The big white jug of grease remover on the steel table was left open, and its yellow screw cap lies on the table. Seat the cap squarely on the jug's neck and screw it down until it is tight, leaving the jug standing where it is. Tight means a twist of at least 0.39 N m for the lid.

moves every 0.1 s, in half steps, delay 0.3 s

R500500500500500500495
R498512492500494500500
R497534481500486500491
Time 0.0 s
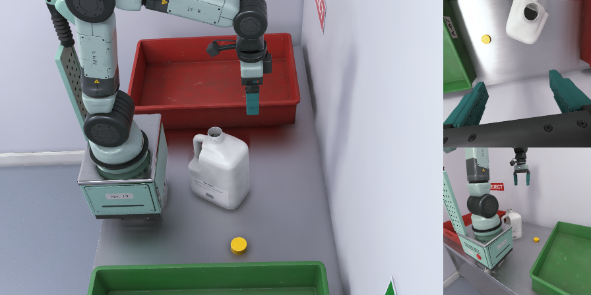C548 R508708474500600500501500600094e428632477

R495556466500476500500
R494574451500468500495
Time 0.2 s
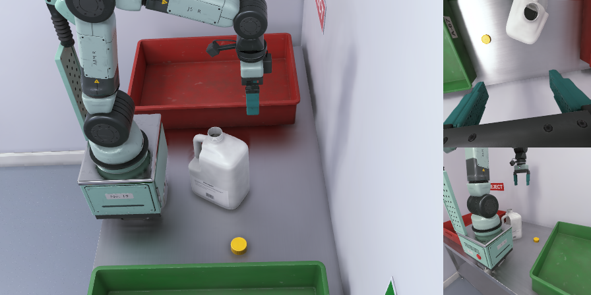C548 R508709473500600500499500600089e429632477

R492584443500464500500
R492586440500464500495
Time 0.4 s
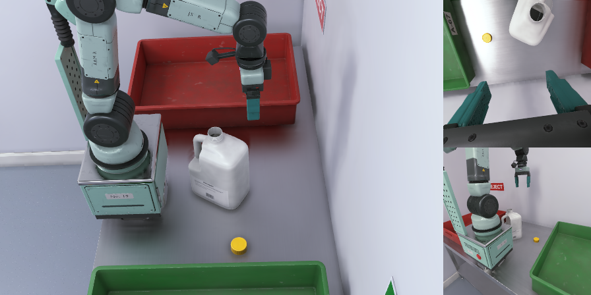C548 R508713471500600500493500600085e429632477

R493586442500464500500
R493584442499464498500
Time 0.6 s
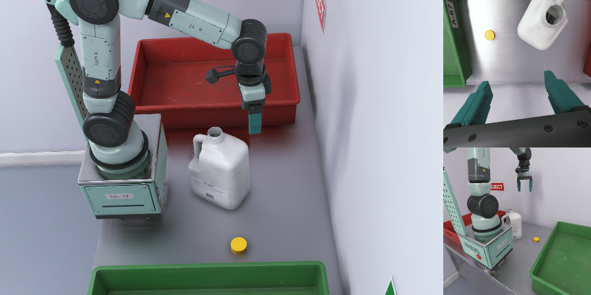C548 R507724464500600500477500597080e433633475

R493586442499464498500
R493586442500464500500
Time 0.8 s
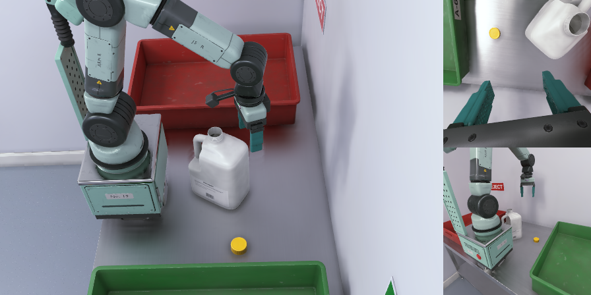C548 R506733457500600501464499593075e438634474

R493588445500464500500
R493588449499466498500
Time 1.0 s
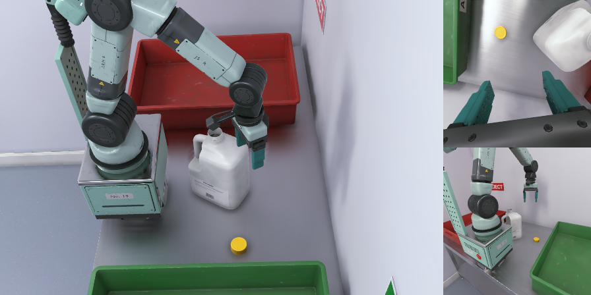C548 R505743451500600500452500588075e443635471

R489590451497464499500
R488590454498464501500
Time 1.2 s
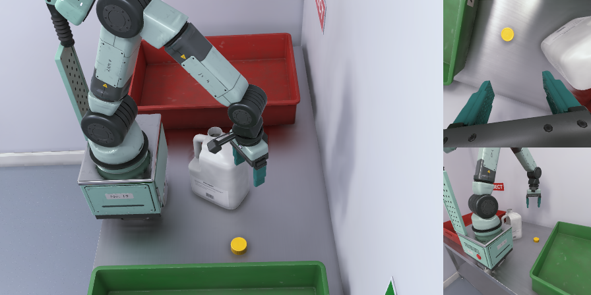C548 R504752445500600501440499580075e449638467

R488594461500464500500
R486596467499464498500
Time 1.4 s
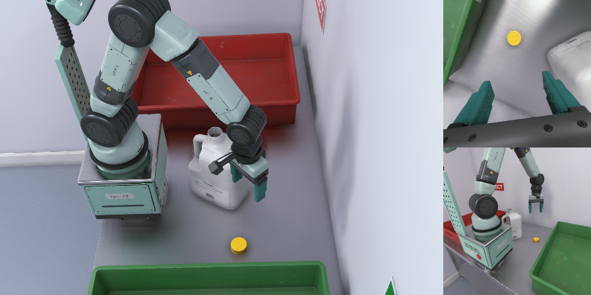C548 R503762439500600500430500571075e455641462

R482598480499474498500
R480598493500488500500
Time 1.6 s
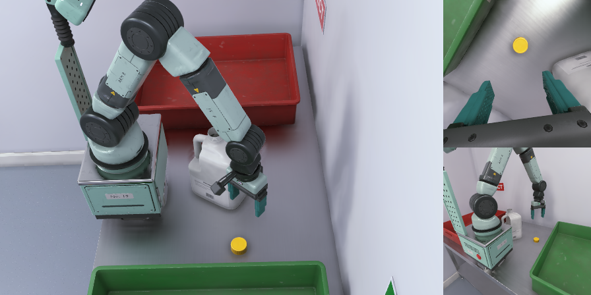C548 R502770436499600500423499564075e459644459

R481592503500494500500
R483580514500496500500
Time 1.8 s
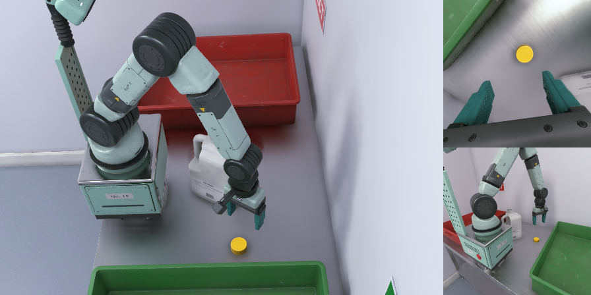C548 R501781433500600500415500553075e464649452

R486566517500496500500
R495548512499496498500
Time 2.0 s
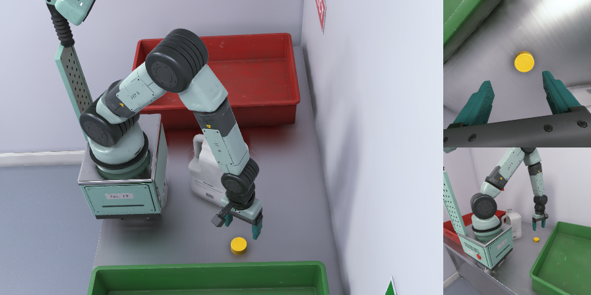C548 R498794433500600500413500550075e473658445

R498530505
R499512503
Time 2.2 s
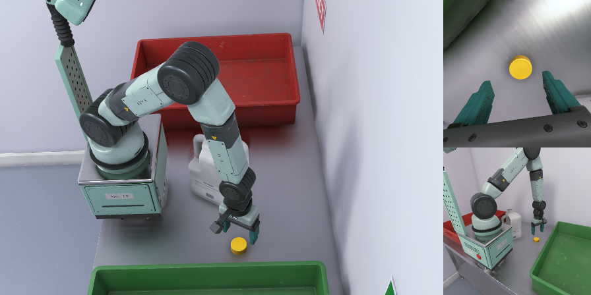C548 R497800434499600500413499549075e476662444

R500502500
hold
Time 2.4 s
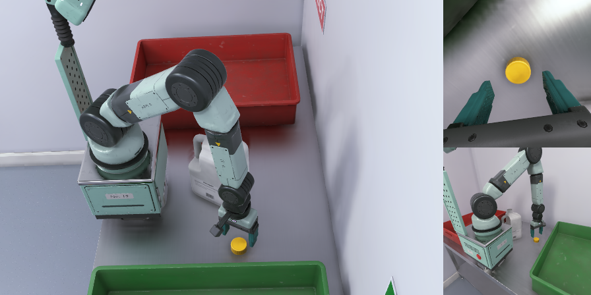C548 R496805435500600500412500548075e479666443

hold
R499514498
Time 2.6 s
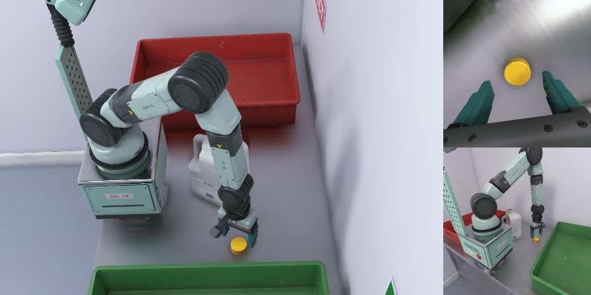C548 R496805435500600500412500548075e480667443

R498534496500500500489
R496544497
R499544498500500500488
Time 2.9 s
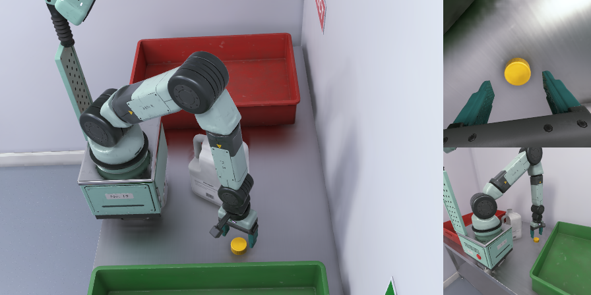C548 R496805435500600500412500548075e480667443

R500532500
R500520500
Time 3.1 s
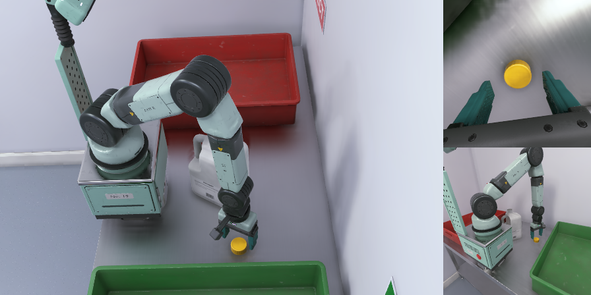C548 R496810435500600500412500548064e483672441

R500510500
R500504500
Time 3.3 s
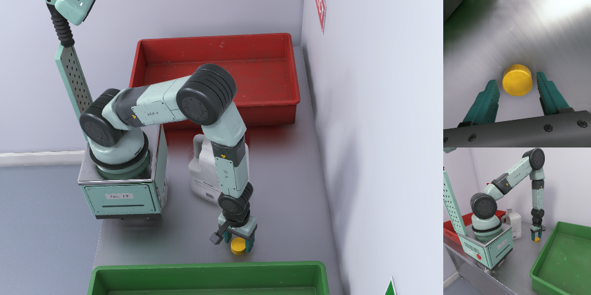C548 R496814435500600500412500548058e484674440

hold
R500500500500500500476
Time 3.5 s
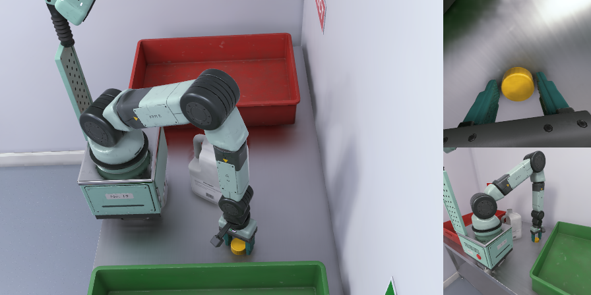C548 R496816435500600500412500548058e486677440

hold
hold
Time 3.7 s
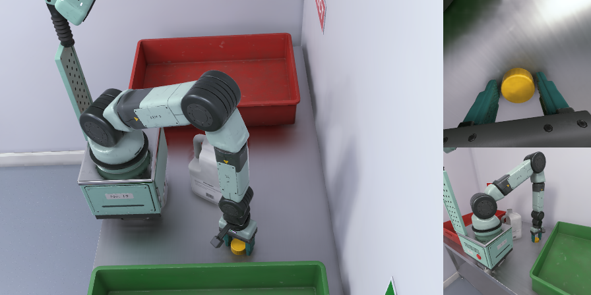C548 R496817435500600500412500548058e486677440

hold
hold
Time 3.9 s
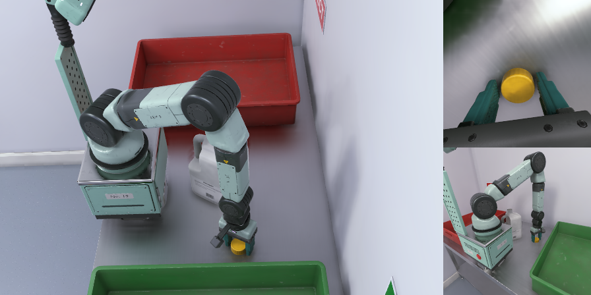C548 R496817435500600500412500548047e486677440

hold
R500474496
